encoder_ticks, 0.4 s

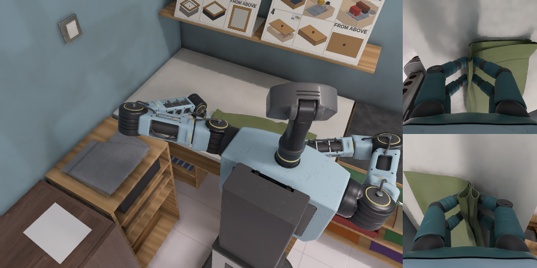R joints 83 8 -108 122 50 -91 -60, 336 28 34, 45 -1 -89, -89 2 -45, 0, tips 19 -9 129, 19 8 128, -19 9 129, -19 -8 129. L joints 71 119 -96 136 -106 53 20, 299 426 41, 27 -1 -96, 96 -3 27, 2, tips 19 10 129, 19 -8 129, -19 -8 129, -19 9 129. Torso joints 655. Base. Camera -476 -71 1072, 55 36 -75, 54 -84 -2
2994,2138,821,3431,2622,1010,1366,0,19,-9,129,19,8,128,-19,9,129,-19,-8,129,2853,3405,953,3601,837,2648,2276,2,19,10,129,19,-8,129,-19,-8,129,-19,9,129,655,0,0,2048

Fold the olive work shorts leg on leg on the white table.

2981,2124,797,3436,2591,1003,1396,0,19,8,121,19,-16,114,-19,-17,113,-19,18,112,2855,3414,899,3603,794,2614,2281,0,18,-7,120,19,16,114,-19,17,113,-19,-17,113,656,0,0,2048
